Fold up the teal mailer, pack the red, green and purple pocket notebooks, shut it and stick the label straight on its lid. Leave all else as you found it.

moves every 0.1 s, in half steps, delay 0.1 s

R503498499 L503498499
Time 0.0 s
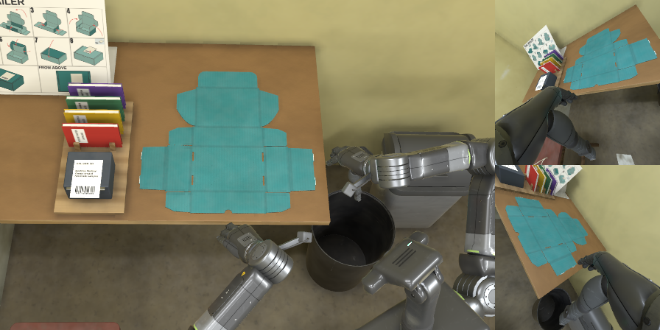C561 R581852438500600500449500586096t515488623i521606624m504606625r487607622l472604602e666827441 L519859390500600500551500414096t515512623i521394624m504394625r487393622l472396602e484838312

R504494498 L503494499
R502486497e498496499 L504486498e499498506
R503474495502500501500e497488498 L503474495502500501500e501492505
R503464495e499476495 L503464495e505484503
R505456496e503466490 L503456495e506472501
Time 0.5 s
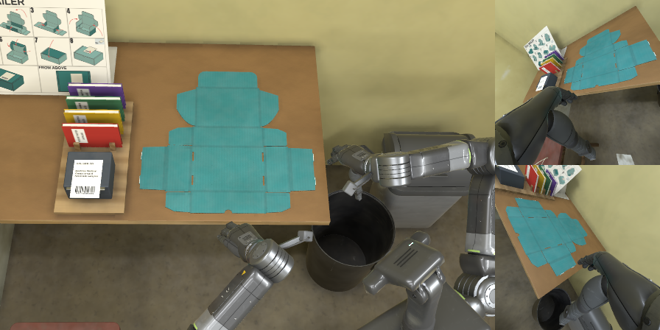C561 R581849438500600500449500586096t515488623i521606624m504606625r487607622l472604602e665824441 L519855390500600500551500414096t515512623i521394624m504394625r487393622l472396602e485836312

R504452498e503460488 L504452498e507462500
R503444499e504452486 L503442499502500501500e510456499
R503438499e502450485 L503438499e511456502
R501440498502500501500e502450485 L503440499e511456502
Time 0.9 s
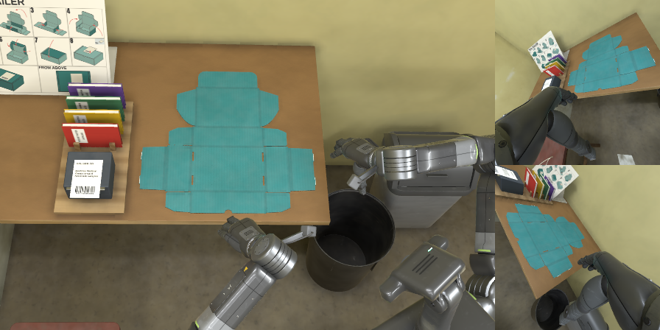C561 R581838438500600501449499586096t515488623i521606624m504606625r487607622l472604602e666814438 L520845390500600501551501414096t515512623i521394624m504394625r487393622l472396602e487828312

R501446498e504452486 L501446498e510456499
R502452501e504452486 L500450500e509456496
R502450501e504452486 L502450501e508456498
R503454499e503456488 L503454499e508460498
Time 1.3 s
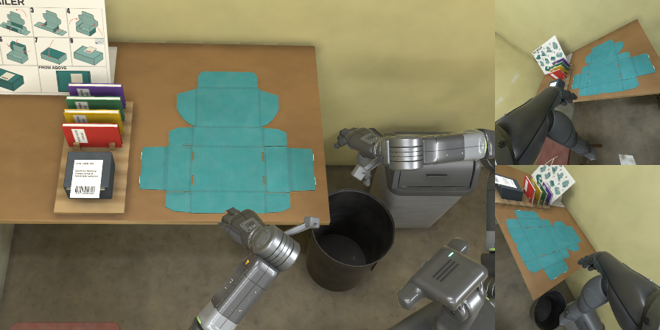C561 R581826438500600501449499586096t515488623i521606624m504606625r487607622l472604602e667804435 L519832390500600501551501414096t515512623i521394624m504394625r487393622l472396602e489819312

R501458498e502458489 L503456499e508462498
R502456501e504456489 L501456498e508460498
R502456501e502458489 L503456499500500500500e508462498
R503458499e501462491 L503458499e507464500
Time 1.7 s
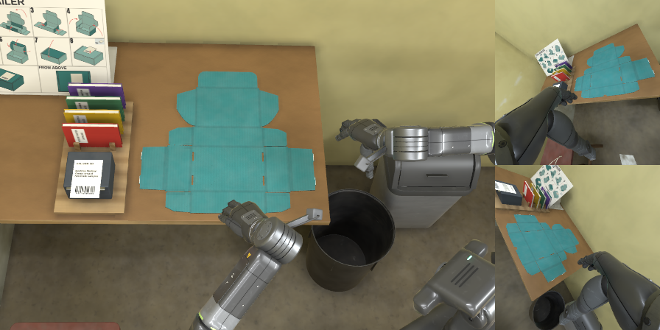C561 R581818438500600501449499586096t515488623i521606624m504606625r487607622l472604602e667795432 L519825390500600501551501414096t515512623i521394624m504394625r487393622l472396602e490811311

R501458498e501460491 L502458501e507464500
R503460499e502460492 L500460500e505464499
R503454499e501456491 L500454500e507462500
R501456498498500499500e500458493 L503454499e506462501
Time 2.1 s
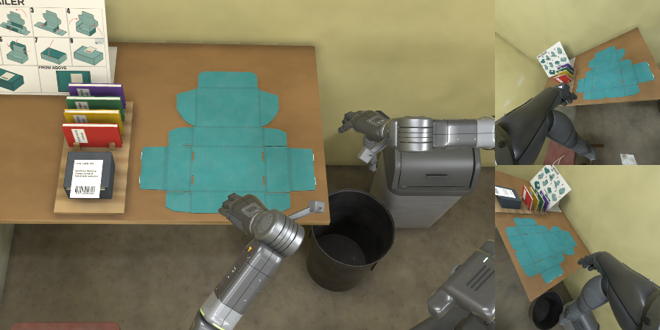C561 R581809438500600501449499586096t515488623i521606624m504606625r487607622l472604602e668787430 L519815390500600501551501414096t515512623i521394624m504394625r487393622l472396602e492803311

R500458500e500458493 L503458499e506462501
R502458501e501458494 L503458499e506462501
R502456501e501458494 L502456501498500499500e505462503
R503456499e500460496 L503458499e505464503
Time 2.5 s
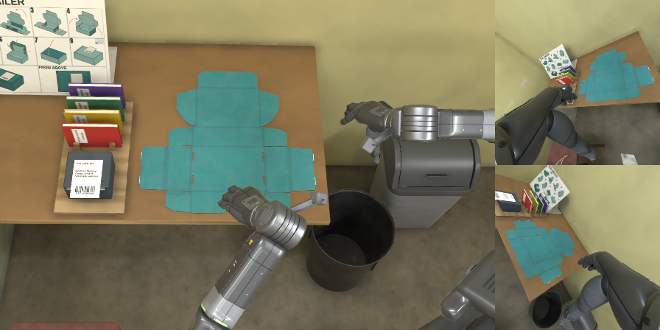C561 R581800438500600500449500586096t515488623i521606624m504606625r487607622l472604602e668778429 L519807390500600500551500414096t515512623i521394624m504394625r487393622l472396602e493795311

R503456499e500460496 L501456498e505466503
R503458499e500460496 L501456498e504468505
R501460498e499462497 L500458500e503470506
R501460498e500464500 L503460499e503470506
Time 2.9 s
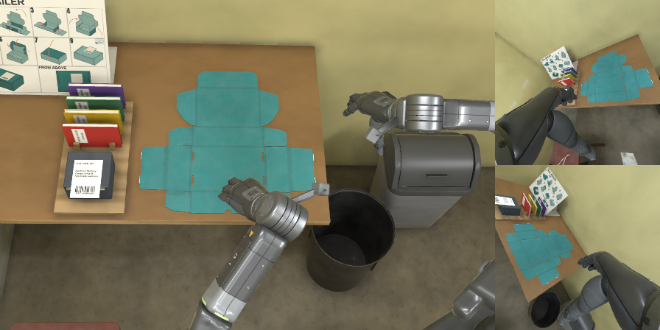C561 R581793438500600500449500586096t515488623i521606624m504606625r487607622l472604602e668770428 L519799390500600500551500414096t515512623i521394624m504394625r487393622l472396602e493789312

R503464499e502462501 L503464499e502470504
R503472499e502470501 L503472499e502478504
R503482499e500484500 L503482499e498492508
Le503504511
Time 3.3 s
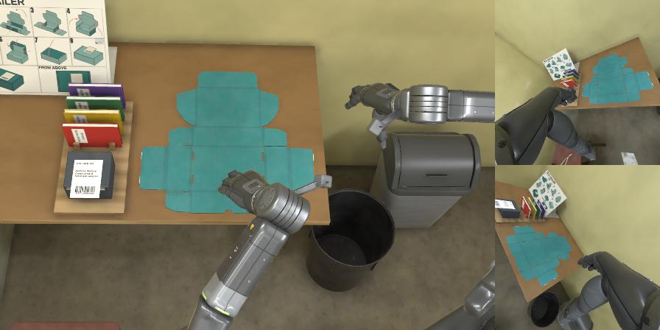C561 R581787438500600500449500586096t515488623i521606624m504606625r487607622l472604602e668764428 L519793390500600500551500414096t515512623i521394624m504394625r487393622l472396602e494785313

R503496499
hold
hold
hold
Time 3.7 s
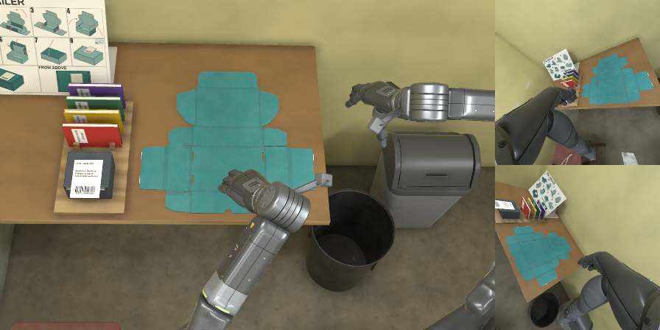C561 R581786438500600500449500586096t515488623i521606624m504606625r487607622l472604602e668764428 L519793390500600500551500414096t515512623i521394624m504394625r487393622l472396602e494785313

hold
B501502499
B503507494
B506515488
B509524482
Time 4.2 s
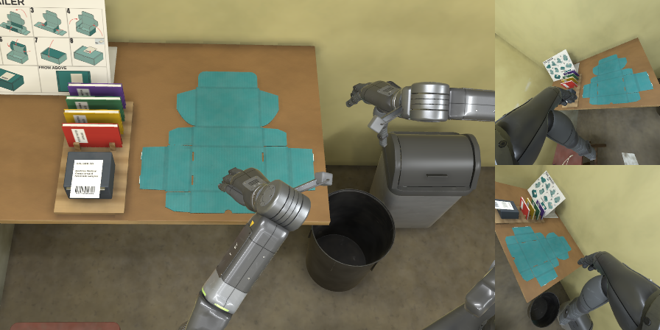C561 R581786439500600500450500587096t515488623i521606624m504606625r487607622l472604602e666764427 L518792392500600500550500413096t515512623i521394624m504394625r487393622l472396602e490785315

B512531477
B515538472
B518544467
B520549463
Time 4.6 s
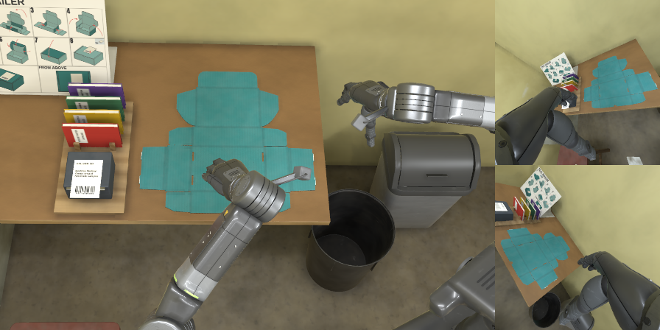C561 R572786439500600500458500591096t515488623i521606624m504606625r487607622l472604602e658764421 L506793397500600500543500410096t515512623i521394624m504394625r487393622l472396602e474786323

B523554458
B524556456
B526559454
B526561453
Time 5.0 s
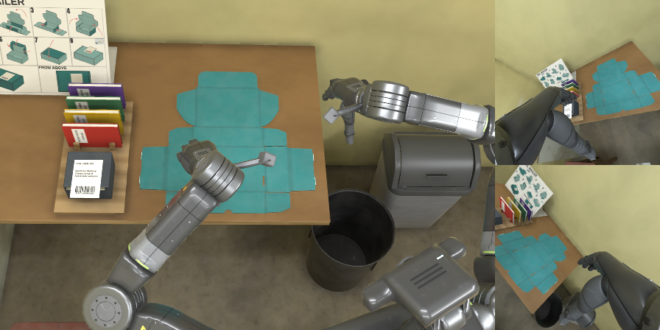C561 R561786442500600500472500596096t515488623i521606624m504606625r487607622l472604602e645764412 L490793411500600500529500404096t515512623i521394624m504394625r487393622l472396602e449785340

B526561453
B525559455
B524557456
B523555458
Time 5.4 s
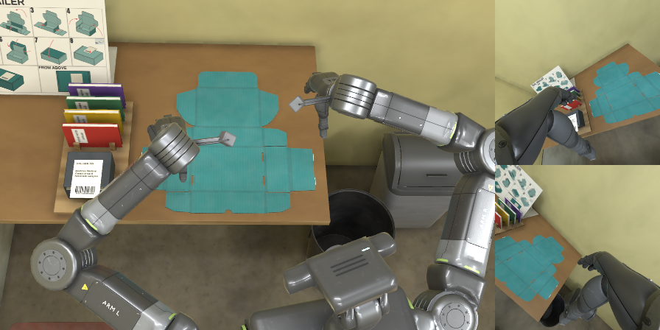C561 R551786446500600500483500599096t515488623i521606624m504606625r487607622l472604602e629764405 L476793423500600500517500401096t515512623i521394624m504394625r487393622l472396602e426785361

B522550461
B519545465
B516539470
B513534475
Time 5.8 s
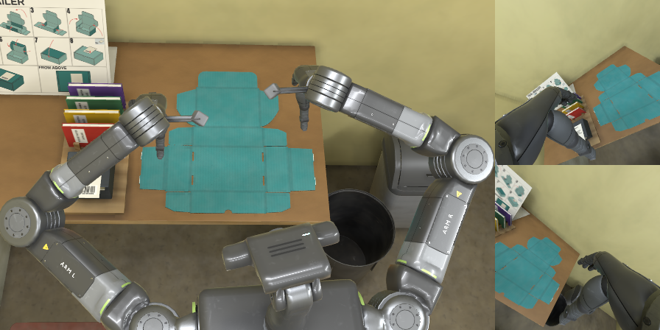C561 R544787451500600500494500600096t515488623i521606624m504606625r487607622l472604602e617764401 L467793436500600500506500400096t515512623i521394624m504394625r487393622l472396602e410785380

B510525481
B507518486
B504510493
hold
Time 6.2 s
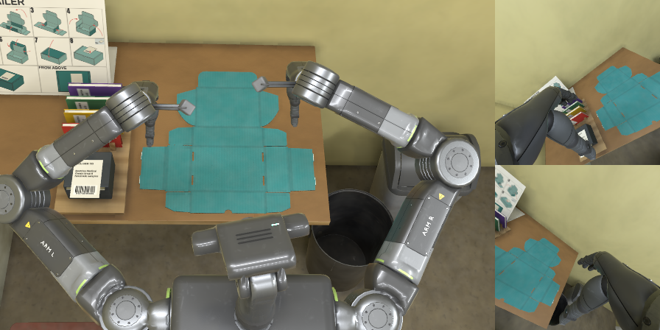C561 R541786452500600500499500600096t515488623i521606624m504606625r487607622l472604602e612764400 L463793441500600500502500400096t515512623i521394624m504394625r487393622l472396602e404785387

hold
hold
hold
hold
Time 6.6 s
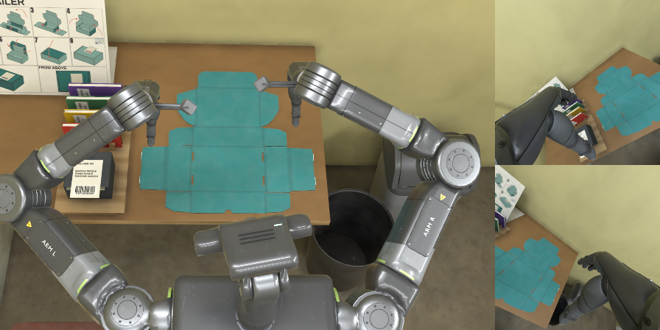C561 R541786452500600500498500600096t515488623i521606624m504606625r487607622l472604602e612764400 L464793441500600500502500400096t515512623i521394624m504394625r487393622l472396602e403785387

hold
hold
hold
hold
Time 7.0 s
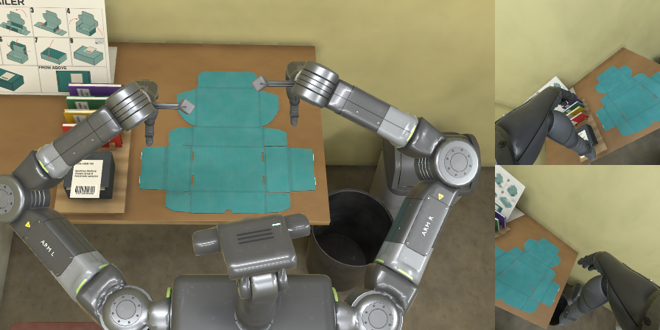C561 R541786452500600500498500600096t515488623i521606624m504606625r487607622l472604602e611764400 L464793441500600500502500400096t515512623i521394624m504394625r487393622l472396602e403785387

R502498497
R497502498498500503500
R489510498494500510500
R481520501492502518500
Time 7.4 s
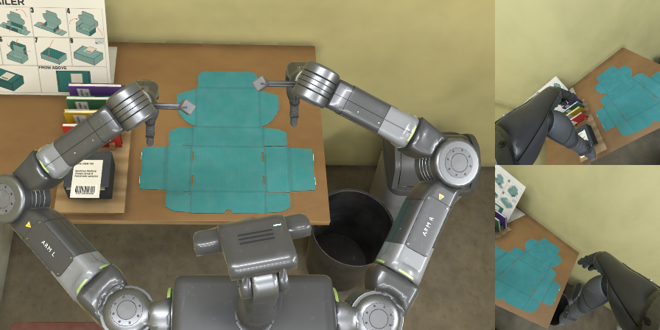C561 R540787452497600498498502600096t515488623i521606624m504606625r487607622l472604602e611765400 L464793441500600500502500400096t515512623i521394624m504394625r487393622l472396602e403785387

R472528500487504527500e504520505
R464534498480506534500e504522505
R455540497476508541500e506530506
R449542496471510550500e507544509
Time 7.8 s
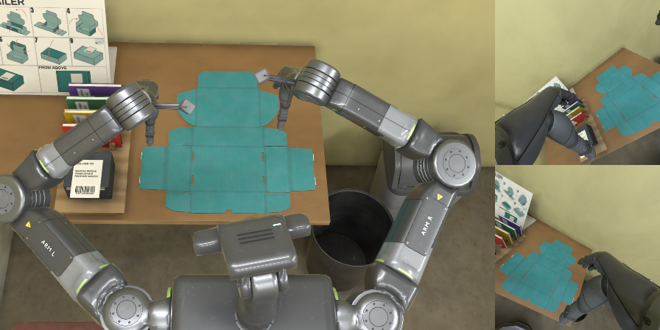C561 R531794452474596486501515599096t515488623i521606624m504606625r487607622l472604602e612770402 L464793441500600500502500400096t515512623i521394624m504394625r487393622l472396602e403785387

R442540496466516559500e507550509
R439534497457522565500e508554507
R437524497450528573500e510558503
R436506499444532579500e507562504
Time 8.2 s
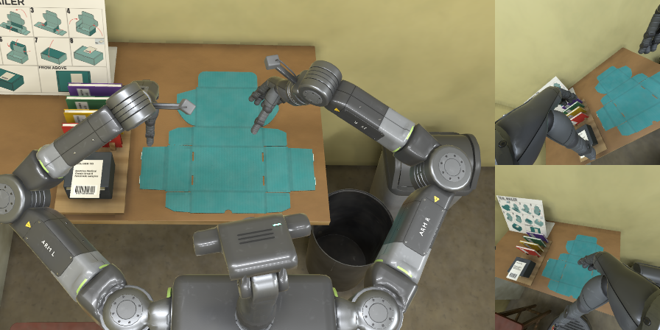C561 R517801451434568468501543590096t515488623i521606624m504606625r487607622l472604602e614780403 L464793441500600500502500400096t515512623i521394624m504394625r487393622l472396602e403785387

R436484502438536582500e506560501
R438454507429538588500e502552501
R446430512420540592500e500548500
R460406521411540596500e497546501
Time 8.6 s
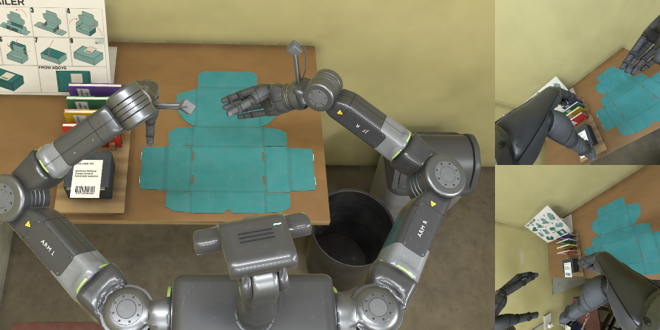C561 R502788454403491477480581555096t515488623i521606624m504606625r487607622l472604602e614791403 L464793441500600500502500400096t515512623i521394624m504394625r487393622l472396602e403785387

R479396532404536597500e498540499
R502396548396534599500e496538500
R526412566387532598500e493536500
R547440581382530598500e495542497
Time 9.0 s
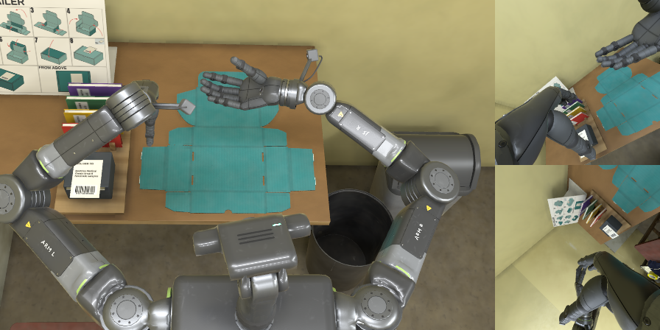C561 R503769465426436523437577510096t515488623i521606624m504606625r487607622l472604602e613799403 L464793441500600500502500400096t515512623i521394624m504394625r487393622l472396602e403785387

R563474590379528596500
R571510593373526597500
R573544589374524595500
R569580576374524593500
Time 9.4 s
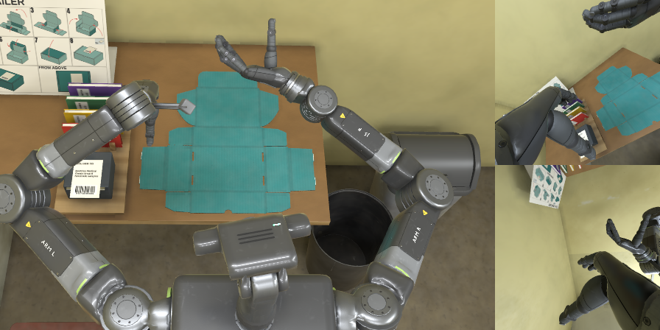C561 R518770486478454586402514483096t515488623i521606624m504606625r487607622l472604602e612806403 L464793441500600500502500400096t515512623i521394624m504394625r487393622l472396602e403785387

R563606558376524589500
R551626535380524585500
R539640513383526580500
R528646491386528572500
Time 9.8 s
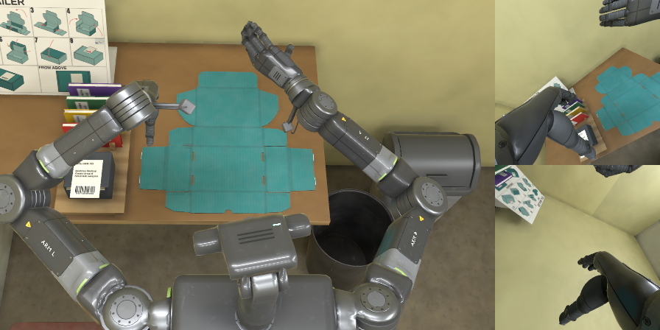C561 R530799496500533594414452517096t515488623i521606624m504606625r487607622l472604602e611814401 L464793441500600500502500400096t515512623i521394624m504394625r487393622l472396602e403785387

R522640471391530563500e493530491
R521634457399532554500e496528491
R528626452408534541500
R544618454420536525500
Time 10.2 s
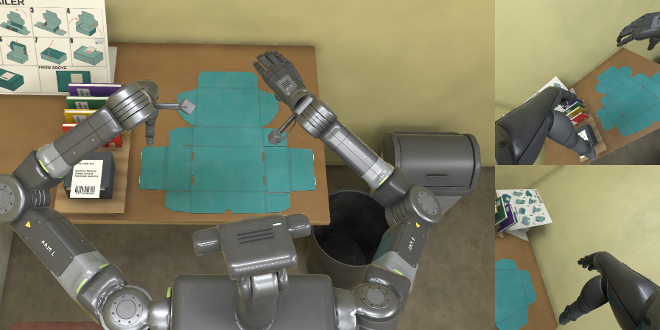C561 R534829487492586550444455570096t515488623i521606624m504606625r487607622l472604602e611821399 L464793441500600500502500400096t515512623i521394624m504394625r487393622l472396602e403785387

R560604461435536513500e501528487
R571594470445534503500e502528485
R576588473453530498500e503526483
R577576476462528494500e505522484
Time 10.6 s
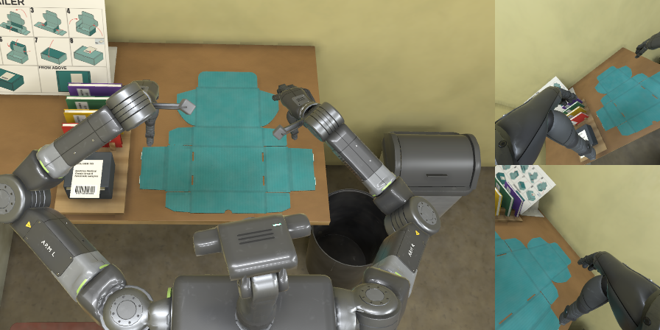C561 R550853478495600509468490594096t515488623i521606624m504606625r487607622l472604602e611826395 L464793441500600500502500400096t515512623i521394624m504394625r487393622l472396602e403785387

R571564477470524492500e504520486
R561550480476518490500e502516489
R547536483482512492500e502510492
R528522488490508494500e500506496
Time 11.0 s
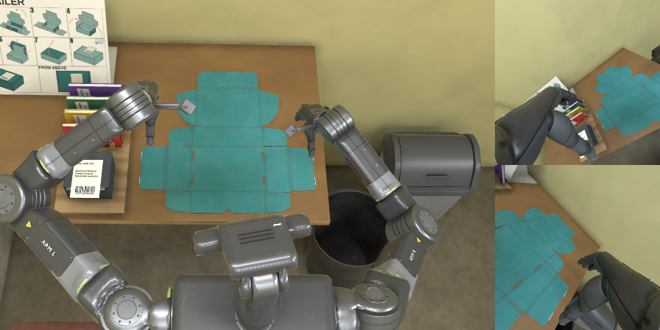C561 R561863474501600493480507598096t515488623i521606624m504606625r487607622l472604602e612830392 L464793441500600500502500400096t515512623i521394624m504394625r487393622l472396602e403785387

R514510492495504497500
hold
hold
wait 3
R501496498
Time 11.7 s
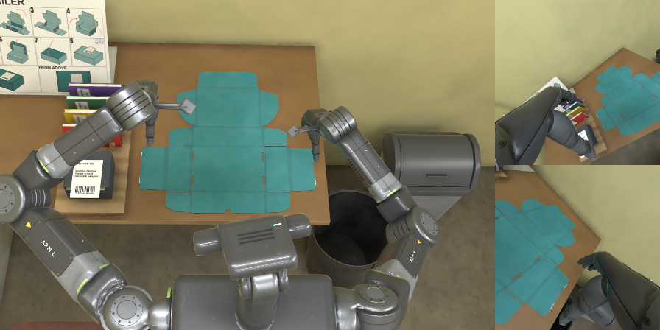C561 R562864474502600491481509598096t515488623i521606624m504606625r487607622l472604602e613830392 L464793441500600500502500400096t515512623i521394624m504394625r487393622l472396602e403785387

R501494498
hold
hold
hold
R500502500t500502501i500498501m500497500r500497500l500498501 L499514506t500498501i500502501m500503500r500503500l500502501
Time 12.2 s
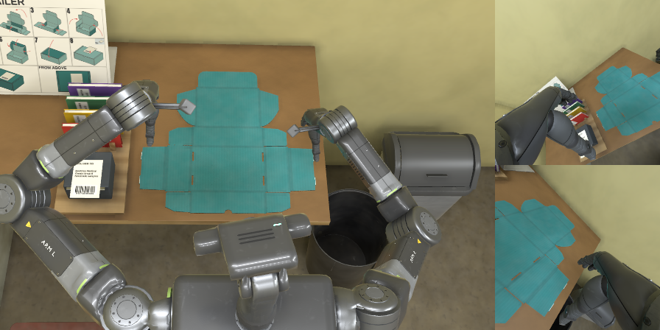C561 R562863474502600491481509598096t515488623i521606624m504606625r487607622l472604602e613830392 L464793441500600500502500400096t515512623i521394624m504394625r487393622l472396602e403785387

R499508502t500508501i500492501m500492500r500492500l500494503 L497536517498502499500t500492501i500508501m500508500r500508500l500506503
R497518505t500511501i500489501m500488500r500488500l500492504 L494570534497504501500t500489501i500511501m500512500r500512500l500508504
R497526510498500499500t500512500i500487500m500488500r500488500 L492596549497506501500t500488500i500513500m500512500r500512500
R496530511t500504500i500499500m500499500r500494500l500495502 L492616558495506501500t500496500i500501500m500501500r500506500l500505502
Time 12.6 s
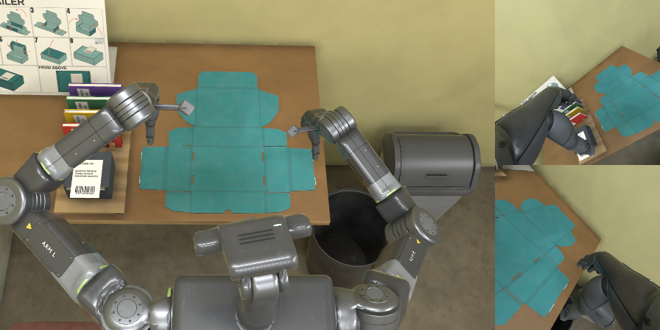C561 R562866475502600491481509598084t515497624i521596626m504597625r488597622l472598606e611831393 L463803446500600499500499400084t515503624i521404626m504403625r488403622l472402606e403792386

R496530511497500501500t500510501i500496501m500498500r500494500l501494503 L491620559496506500500t500490501i500504501m500503500r500506500l501506503
R497532512t500504500i500497500m500498500r500498500 L492624558496506500500t500496500i500503500m500502500r500502500e505550499
R497532512i500497500m500495500r500497500 L492626558496506500500i500503500m500505500r500503500e511546502
R496532511498500499500i500498499m500495500 L493622556497506501500i500502499m500504500
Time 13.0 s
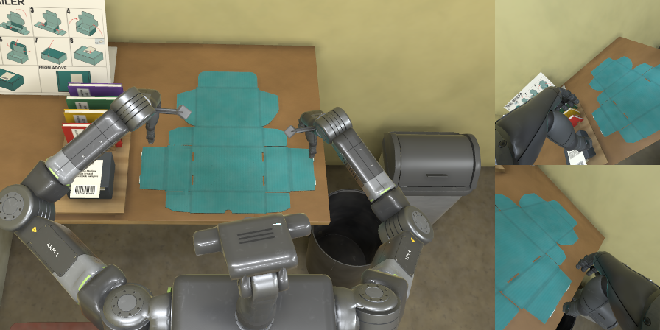C561 R561873478502599489481511598071t515506625i521590626m504593625r488590622l473592608e608832393 L461828459500600494495494400071t515494625i521410626m504408625r488409622l473408608e404803386

R497530512t500507500i500498500m500498500 L494624554497506501500t500493500i500502500
R497532512t500516500i500493500m500496500 L493624552497506501500t500484500i500507500m500504500
R497532512t500499500i500499500m500499500 L491624550497506501500t500501500i500501500m500501500
R497532512498500499500i500501500 L491624550497506501500i500499500
